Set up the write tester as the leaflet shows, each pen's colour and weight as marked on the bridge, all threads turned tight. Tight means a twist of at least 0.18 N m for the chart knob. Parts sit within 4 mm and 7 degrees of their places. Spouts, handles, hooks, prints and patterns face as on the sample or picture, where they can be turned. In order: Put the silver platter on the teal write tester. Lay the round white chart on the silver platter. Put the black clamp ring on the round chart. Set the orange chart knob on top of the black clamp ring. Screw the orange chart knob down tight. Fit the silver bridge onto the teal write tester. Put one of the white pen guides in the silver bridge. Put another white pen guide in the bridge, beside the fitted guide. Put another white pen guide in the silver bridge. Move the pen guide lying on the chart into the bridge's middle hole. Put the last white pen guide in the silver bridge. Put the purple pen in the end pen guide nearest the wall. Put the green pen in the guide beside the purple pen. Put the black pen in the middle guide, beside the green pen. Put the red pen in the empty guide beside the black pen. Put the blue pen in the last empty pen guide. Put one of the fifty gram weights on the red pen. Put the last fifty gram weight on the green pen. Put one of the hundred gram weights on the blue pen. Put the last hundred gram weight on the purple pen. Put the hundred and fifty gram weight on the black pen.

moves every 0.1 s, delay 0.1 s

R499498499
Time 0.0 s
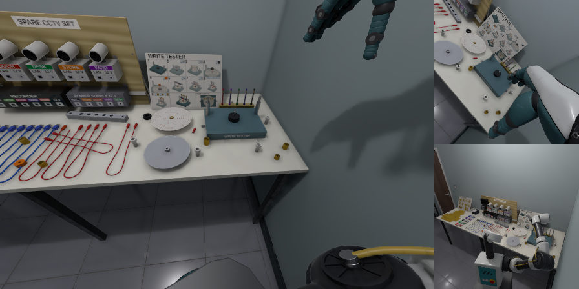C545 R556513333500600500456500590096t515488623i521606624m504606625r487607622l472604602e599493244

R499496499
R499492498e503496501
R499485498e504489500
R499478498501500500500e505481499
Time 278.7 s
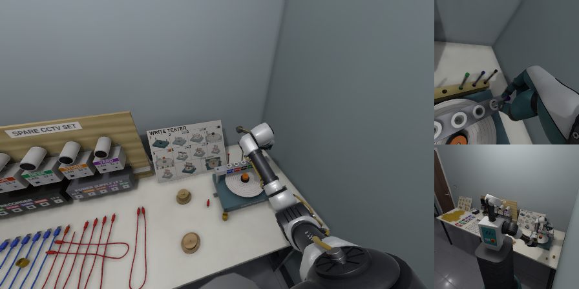C538 R555632401500600506550495587000t516536624i516557625m506545563r490543556l478542550e559616304

Rt500496500i500504500
hold
Ri499503500m500500502r500498502l500499501
Rt499499500m500499506r500498506l501498505
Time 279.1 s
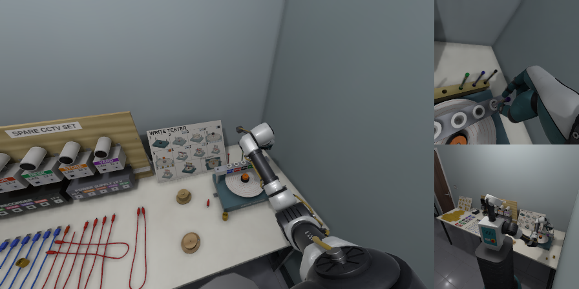C538 R555632401500600506550495587006t516532624i516561625m506545563r490543556l478542550e559616304

Rm500499504r500500505l500498504
Rm500499507r500499504l501499506
R499496499r500500502
R499488499m500500505r500500502l501500504
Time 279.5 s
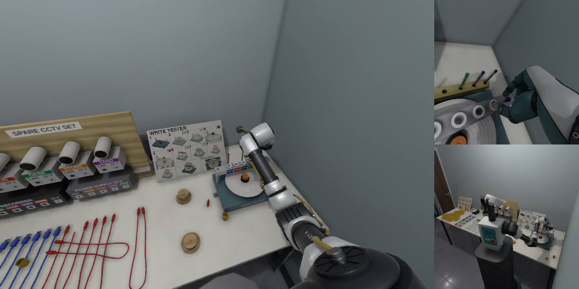C538 R555632401500600506550495587007t515531624i516562625m506544570r490541562l479539556e559616304

R499478499t500499500i500501500r500500502l500500502
R496468504500497500500m500500502r500500502
R490467510499494500500r500500502l500500501
R482484521498490499500i499501500r500500502
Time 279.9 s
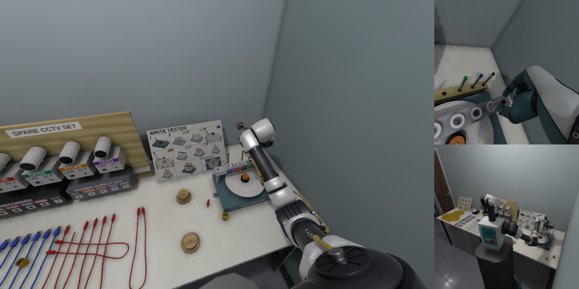C538 R554624402500600506548495588008t515530624i516563625m506544573r490541564l479539559e557613309

R474507530498489499500
R470524535498489499500
R471527535498489499500
R477529527498490500500
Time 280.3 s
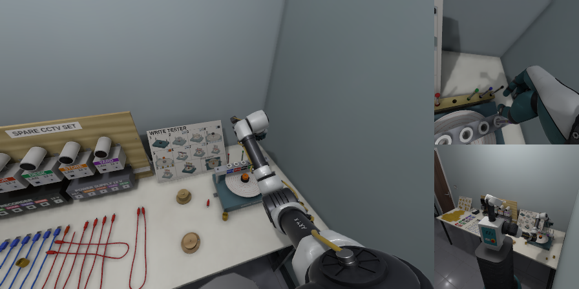C538 R545627414500600502535498594008t515530624i515564625m507544574r490541566l479539560e544608316

R484529518499491500500
R492526508500494500500
R497519503501496500500
R499510499501498500500
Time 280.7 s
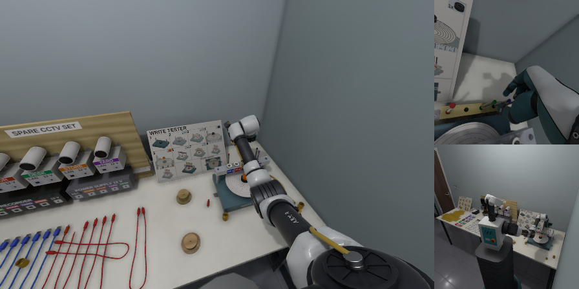C538 R540637421500600500525500597008t515530624i515564625m507544574r490541566l479539560e540606318

hold
hold
R499498499500500500500
hold
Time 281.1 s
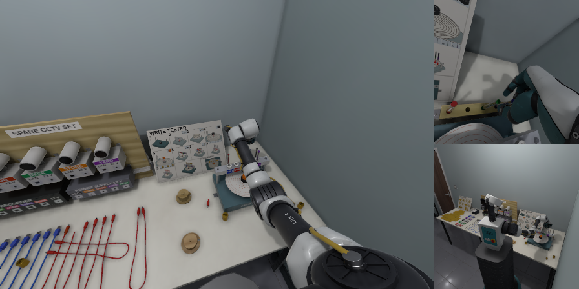C538 R539640421500600500524500597008t515530624i515564625m507544574r490541566l479539560e540606318

R500498499
hold
R500501498
R500507499
R499514499
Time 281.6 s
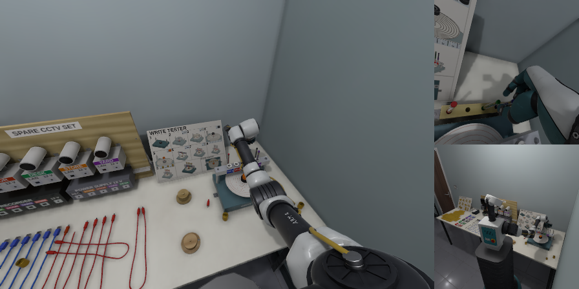C538 R539640421500600500524500597008t515530624i515564625m507544574r490541566l479539560e540606318

R499517499
R499516499
R500513499
R500508499t500504500i501496500
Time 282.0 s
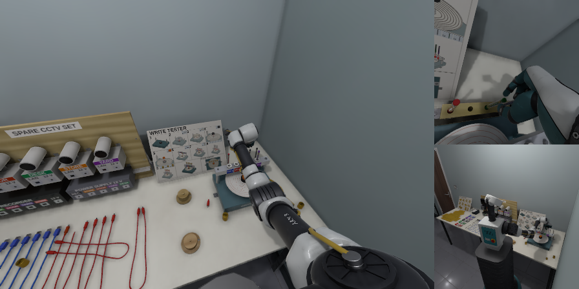C538 R539647421500600500524500597008t515530624i515564625m507544574r490541566l479539560e539607317

R500504498
R500501498i501496500
Rt500504500i500496500
Ri500496500
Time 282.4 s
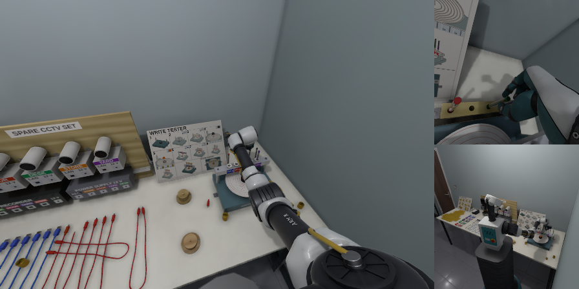C538 R539649421500600500524500597003t515534624i516560625m507544574r490541566l479539560e539607317

Rt500503500i500496500
Rt500501500i500498500
Rt500505498i501495498m500500499r500500499l500500499
Rt500508497i501493497m500500497r500500497l500500497
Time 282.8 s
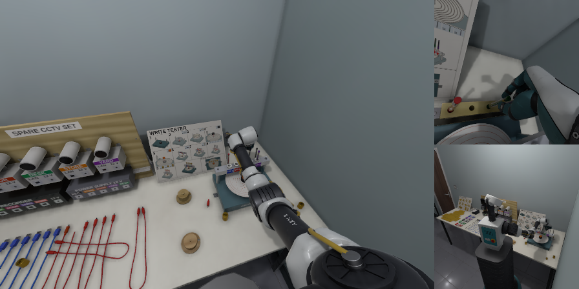C538 R539649421500600500524500597000t515536624i516557626m506544574r490541566l479539559e539607317

Ri501493497l501500497
Rt501509498i501492498m500500497r500500497
R500496499i501491498m500500497r500500497l501501498
R499487498m500500497l500500498
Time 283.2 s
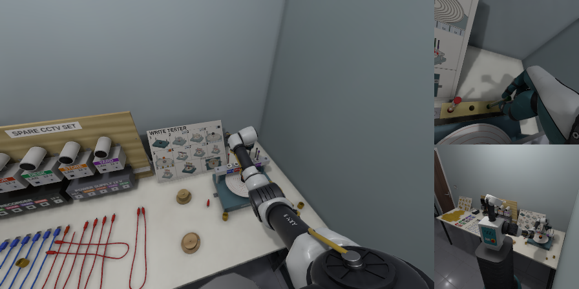C538 R539649421500600500524500597000t515537624i516557626m507544570r491541562l479540556e539607317

R499476498m500500497r499500497l500500498
R499463498t502509497i502491496m500500497r499500497l500500498
R500455497500499500500t502510497m500500497l500501498
R501448492500497500500m500500497r500501497l500501498
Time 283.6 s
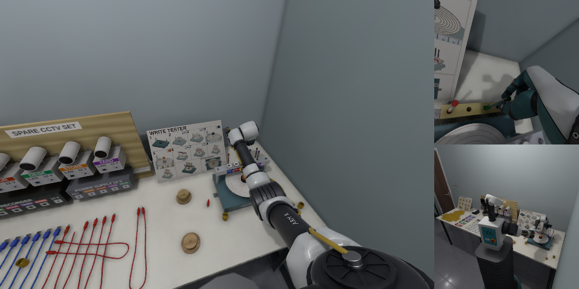C538 R539638421500600500524500597000t515537624i516556625m507544566r490540559l479540553e540606318

R503447485500495500500i501490497m500500497l500501498
R506448475500493499500m500501498
R508452468499493500500t501511496i501489496m500501498r500501499l500501499
R509454464499494500500r500502499
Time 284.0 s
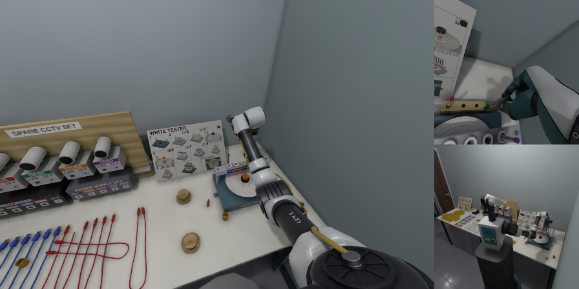C538 R541619413500600501516499599000t515537624i516556626m507545563r490541556l478541552e547606317

R508456464499494500500
R507464466500494500500
R506476471499495500500
R504494480499496500500
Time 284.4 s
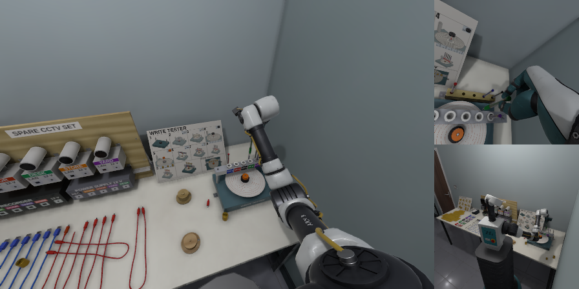C538 R544606401501600501509499600000t515537624i516556625m507545563r490543556l478542551e558606315

R502506490
R500508496
hold
hold
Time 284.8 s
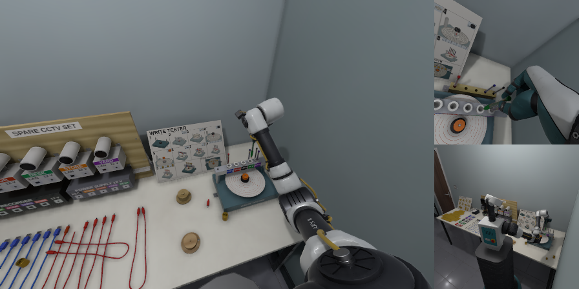C538 R545608399500600500507500600000t515537624i516556625m507545563r490543556l478542551e562607312

R499498499
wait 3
R500506497502499501500
R500515496503499501500
R500524496503500501500
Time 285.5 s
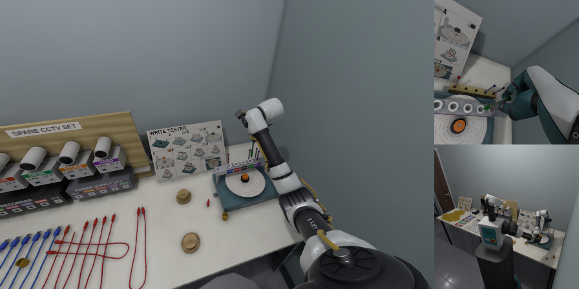C538 R545610398500600501506499600000t515537624i516556625m507545563r490543556l478542551e564609310

R499525498
R499521499500504500500
R499515499500507500500
R498508499500513500500
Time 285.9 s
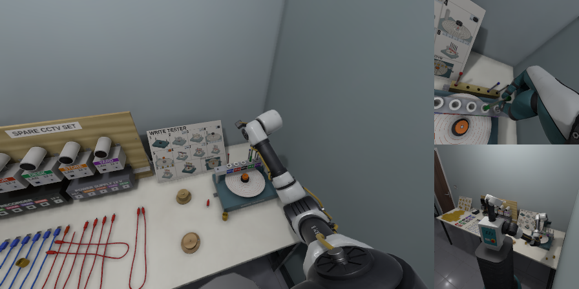C538 R545619398499600503509497600000t515537624i516556625m507545563r490543556l478542551e563613307

R499504499500517500500
R499501499500519500500
R499501499501519500500
R499501499501517500500
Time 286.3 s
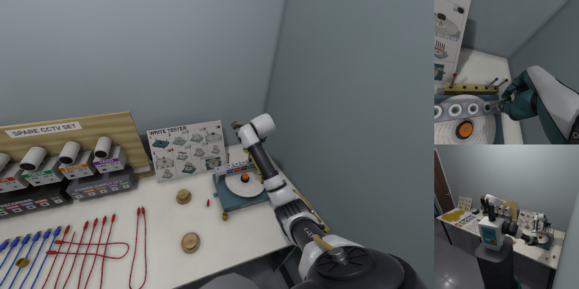C538 R545621398499600503530497595000t515537624i516556625m507545563r490543556l478542551e555615307

R499500499500515499500
R500500499500511499500
R499499499500508500500
hold
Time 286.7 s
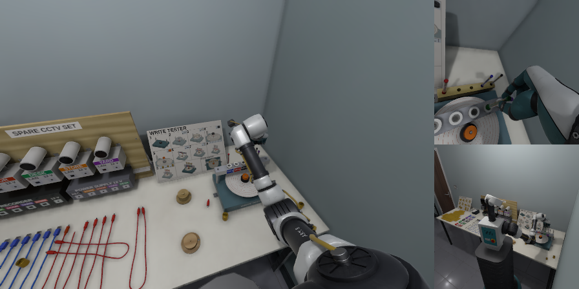C538 R545622399501600503547497588000t515537624i516556625m507545563r490543556l478542551e550616308

R500498498500502500500
R500498498
hold
hold
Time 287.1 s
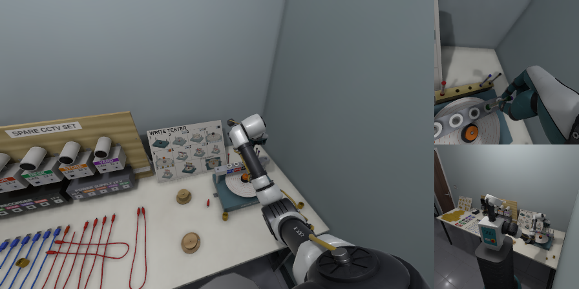C538 R545622398500600503550497587000t515537624i516556625m507545563r490543556l478542551e549616308

R499506499501500500500
R499513498502500500500
R499520498502500500500t503511496
R499518498503500500500
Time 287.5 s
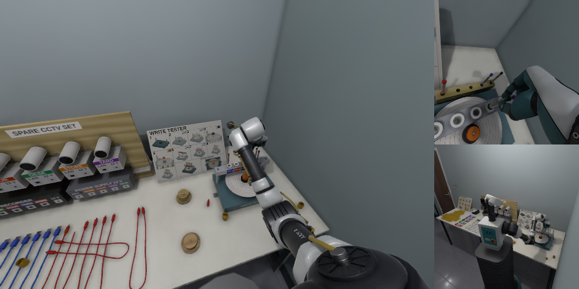C538 R545627398500600505550496587000t515537624i516556625m507545563r490543556l478542551e550618306

R499515498
R500509498502500500500
R500504499
hold
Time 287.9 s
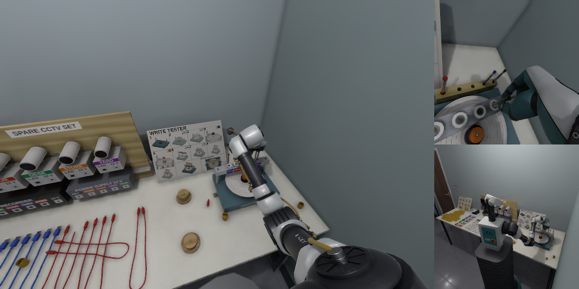C538 R545632398500600507550494586000t516537624i516556625m507545563r490543556l478542551e551620303

hold
hold
Rt500506498i501495498
Rt499500500i500499500
Rt500498500i500502500
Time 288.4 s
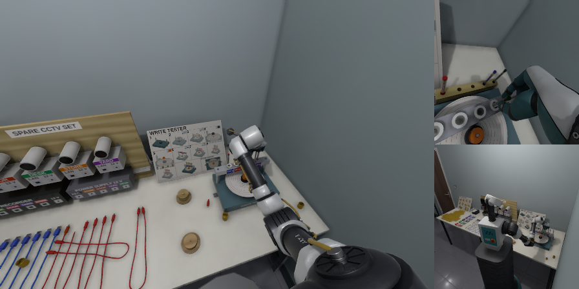C538 R545632399500600507550494586000t516537624i516557625m507545563r490543556l478542551e551620303

Rt501496500i500504500
hold
hold
Rt499498500i499502500m500499505r500498504l501498502
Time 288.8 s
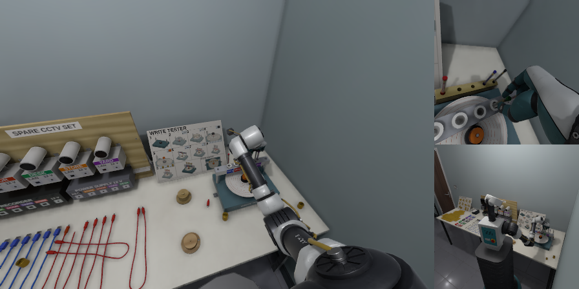C538 R545632399500600507550494586005t516533624i516561625m507545563r490543556l478542551e551620303

Rm500499504r500499504l500499503
Rm500499508r500498507l501498505
Rm500500505l500499503
R499492499r500500504
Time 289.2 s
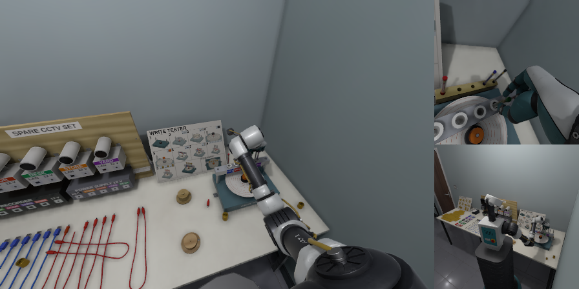C538 R545632399500600507550494586006t516532624i515562625m507543569r490541561l478540555e551620303

R499481498m499500502r500500502l500500502
R502470504500498500500t500498500i500501500m499500502r500500502
R507465513499495500500
R514476525498492500500m500500502r500500502l500500502
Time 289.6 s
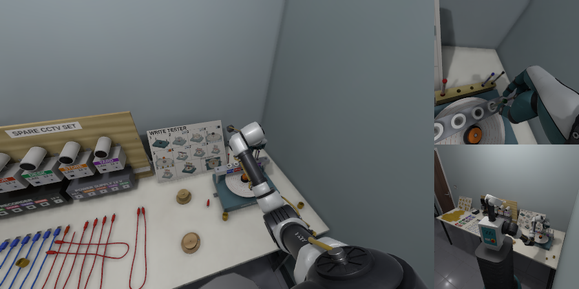C538 R545625400500600507548494587007t515531624i515563625m506544572r490541565l478540558e551616307

R520497537497490499500m500500502
R525516544497489499500
R526524548497489499500l501500501
R523526543498490500500
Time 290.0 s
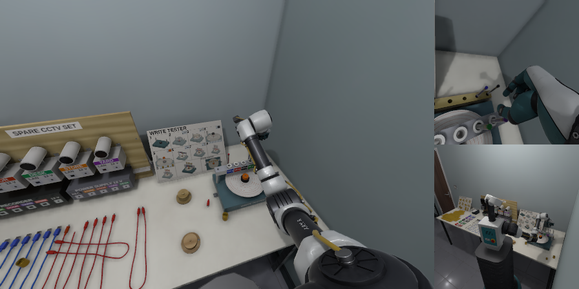C538 R553625414500600503537498593009t515530624i515563625m506543574r490541566l478539559e552606317

R519528535499491500500
R513528523500492500500
R507524510500494499500
R502516502
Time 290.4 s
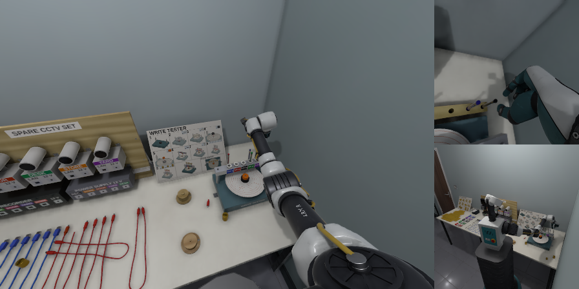C538 R560636426500600500526500597009t515530624i515563625m506544574r490541566l479539560e549597323

hold
hold
hold
R498505499
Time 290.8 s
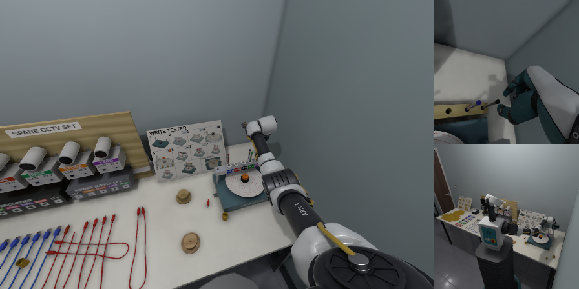C538 R560639427500600500524500597009t515530624i515563625m506544574r490541566l479539560e549598323

R498512499
R498517499
R499517499
R499515498
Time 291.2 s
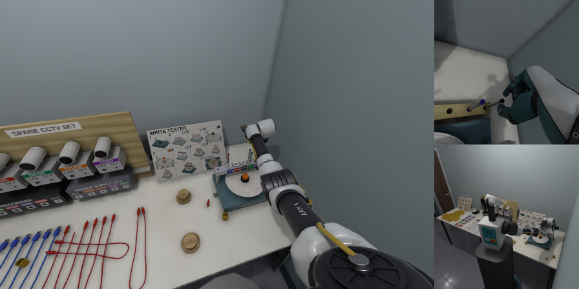C538 R560646427500600500524500597009t515530624i515563625m506544574r490541566l479539560e547598323

R500511498t499503500i500495500
R500506498
R500503498t500503501i501495500
Rt500503501i501495500
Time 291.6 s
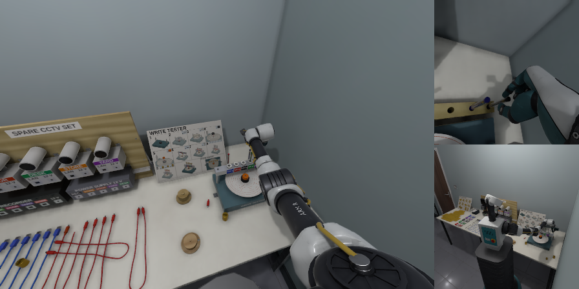C538 R560649427500600500524500597004t515532624i516559626m506544574r490541566l479539560e546598323

Rt500504500i500495500
Rt500505500i500495500
Rt500502499i500498499
Rt501506498i501494498m500500499r500500499l500500499
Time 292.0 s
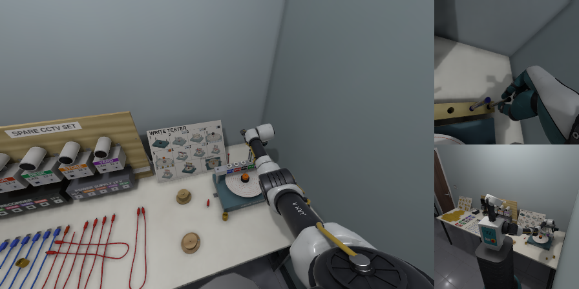C538 R560650427500600500524500597000t515534625i516556626m506544574r490541566l479539560e546598323

Rt501511496i502490496m500500497r500500497l500500497
Ri502490496
Rt501511497i502489496m500500497r500500497
Rm500500497r500500497l501501498
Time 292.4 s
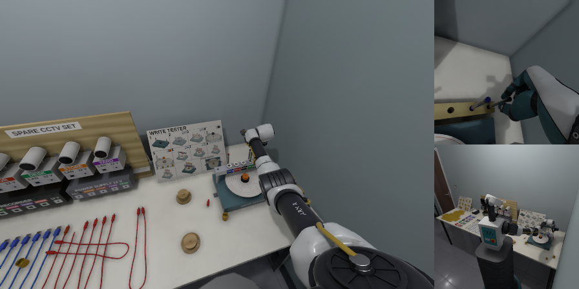C538 R560650427500600500524500597000t515536624i517555625m506544571r490541563l479539557e546598323

Rt502511497m500500497l501501498
Rm500500497r500500497l501501498
R499497497m500500497r500500497l500500498
Rm500500497l500500498
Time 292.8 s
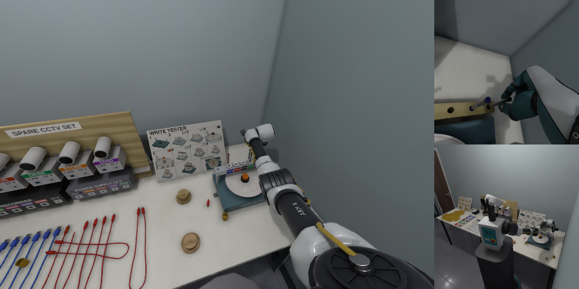C538 R560650427500600500524500597000t515536624i517555625m506544567r490541560l479541554e546598323

Rm500500497r499500497l500500498
hold
Rm500501497r500501498l500501498
hold
R500491498
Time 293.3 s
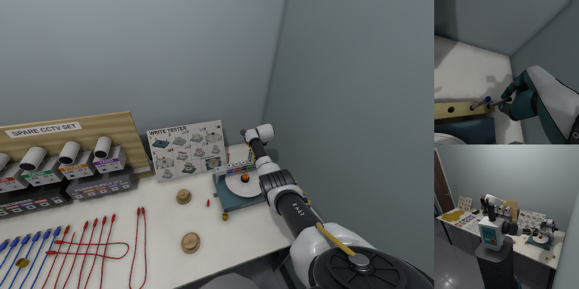C538 R560650427500600500524500597000t515536624i517555625m506545564r490541557l479541552e546598323

R500481498r499501499
R500469498500499500500
R499459497
R495452493500497500500
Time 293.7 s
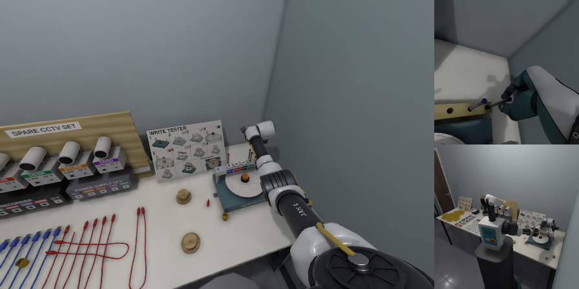C538 R560643427501600500523500597000t515536624i517555625m506545563r490542556l479542551e548598323

R489448486500494500500
R482451476500491500500
R476458468500489500500
R472463463499489501500
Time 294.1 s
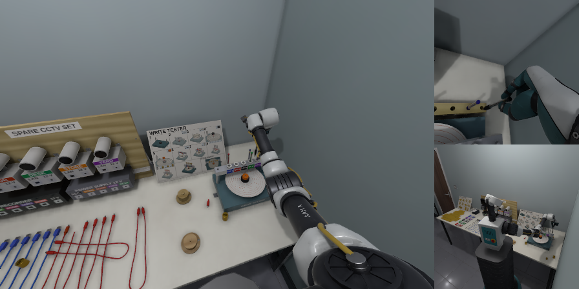C538 R556625421501600501516499599000t515536624i517555625m506545563r490542556l478542551e554601319

R471465461499489501500
R470465461499490501500
R470466462499490500500
R472470464499491500500
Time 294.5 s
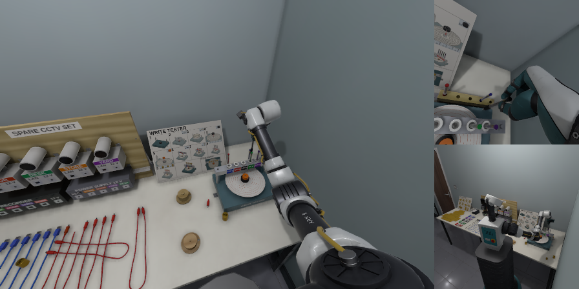C538 R545611408500600501502499600000t515536624i517555625m506545563r490542556l478542551e557605316

R474479466499491500500
R480492473499493500500
R487505484499494501500
R494510493
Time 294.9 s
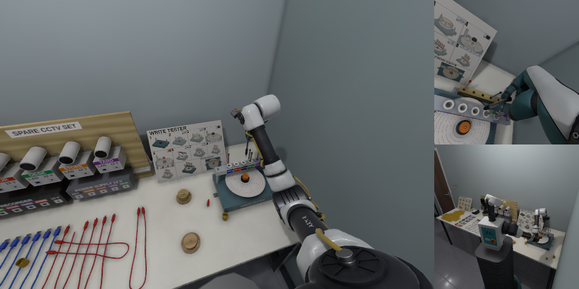C538 R536605397501600500491500600000t515536624i517555625m506545563r490542556l478542551e557608313

hold
R499501499
hold
hold
